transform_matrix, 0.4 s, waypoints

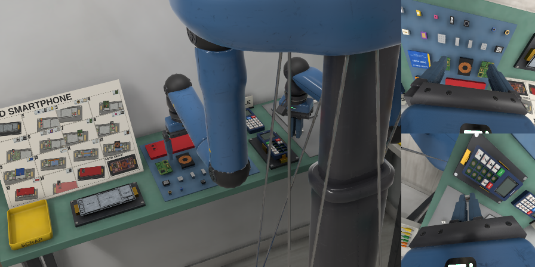R 325 -110 66, 0 -1 -100, 72 69 -1, 10. L 373 239 82, 0 0 -100, 0 100 0, 94. Base. Camera -842 538 1006, 79 -23 -57, -34 -94 -9
right matrix: -0.689 0.725 -0.003 0.325 0.725 0.689 -0.005 -0.110 -0.002 -0.006 -1.000 0.066; gripper: 0.010
left matrix: -1.000 0.000 0.000 0.373 0.000 1.000 0.000 0.239 0.000 0.000 -1.000 0.082; gripper: 0.094
base: 0.000 0.000 0.000

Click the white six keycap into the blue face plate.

right matrix: -0.111 0.994 0.000 0.325 0.994 0.111 0.000 -0.068 0.000 0.000 -1.000 0.062; gripper: 0.008
left matrix: -1.000 0.000 0.000 0.373 0.000 1.000 0.000 0.239 0.000 0.000 -1.000 0.083
